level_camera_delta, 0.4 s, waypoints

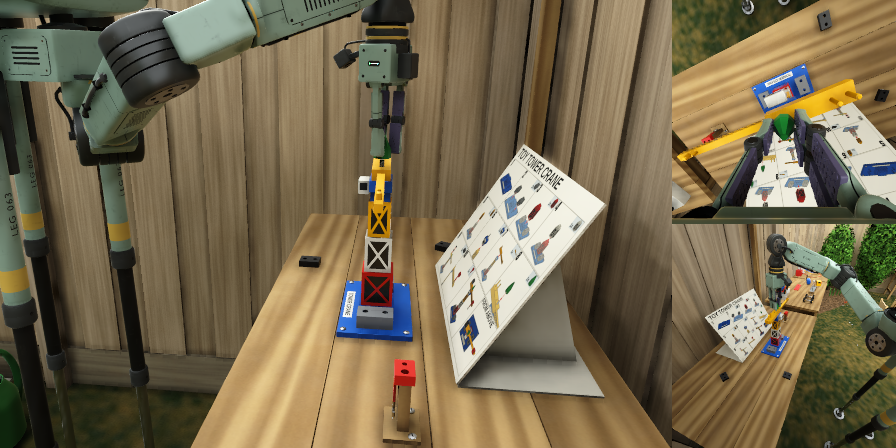R 76 139 837, 0 100 0, 49 0 87, 26. Base. Camera 1173, 0 31 95, 100 -1 0

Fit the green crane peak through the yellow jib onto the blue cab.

R500510500500500500494 B500500500
